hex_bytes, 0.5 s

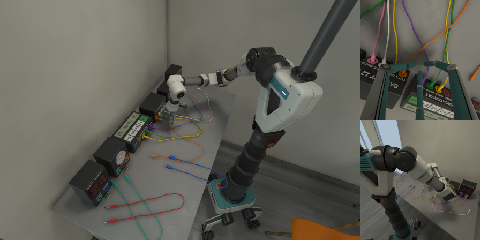R -49 948 874, -22 97 9, -43 -1 -90, 24, tips 0 -18 199, 16 9 200, -16 10 200. Base. Camera 1029, 3 73 68, 100 -4 0

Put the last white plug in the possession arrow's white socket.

A302977368047E69D2DCA800800800800800800800800800800800800
